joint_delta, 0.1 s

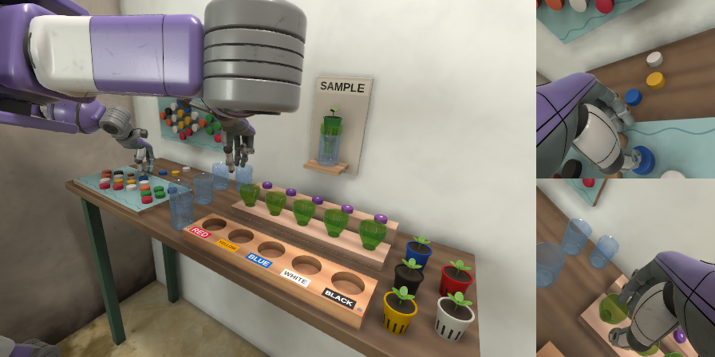R joints 98 95 -79 135 -122 57 -130, 409 -327 967, 0 -1 -100, 100 0 0, 32, tips 15 23 124, 23 71 126, 6 70 125, -10 40 66. L joints 95 33 -92 103 32 -81 93, 541 86 843, 0 0 -100, -97 -25 0, 32, tips 15 -24 124, 24 -70 125, 6 -70 125, -10 -40 63. Torso joints 429. Base. Camera -195 -610 1189, 89 29 -36, 32 -95 4

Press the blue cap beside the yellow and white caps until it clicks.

R500495500495501502499501t500500500i500500500r500500500 L484493495477485518501501t500500500i500500500m500500500r500500502 B500500500
